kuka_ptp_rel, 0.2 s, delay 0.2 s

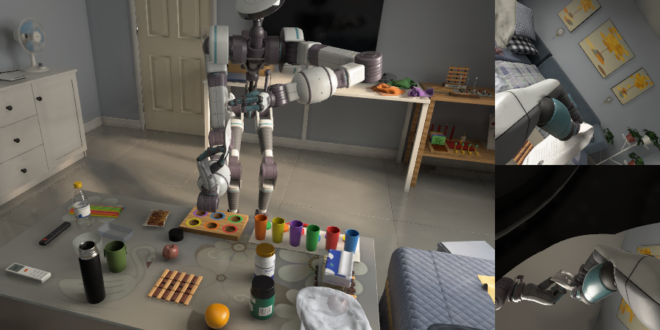R joints 59 -6 14 54 163 -95 -91, 765 -165 409, 18 65 74, -4 -74 67, 0, tips 21 46 154, 30 62 155, 6 60 153. L joints 123 36 -104 113 164 41 15, 797 -132 603, 27 -96 -5, -96 -27 0, 0, tips 16 -48 153, 25 -62 154, 8 -56 79. Torso joints 347. Camera 2145 -167 967, -91 7 -41, 6 100 3

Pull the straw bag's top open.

R: PTP_REL {A1 0.18, A2 0.33, A3 -0.03, A4 -0.25, A5 -0.20, A6 -0.24, A7 0.00}
R: GRIP(0.2)
L: PTP_REL {A1 -0.15, A2 0.38, A3 0.04, A4 0.10, A5 -0.25, A6 -0.24, A7 0.06}
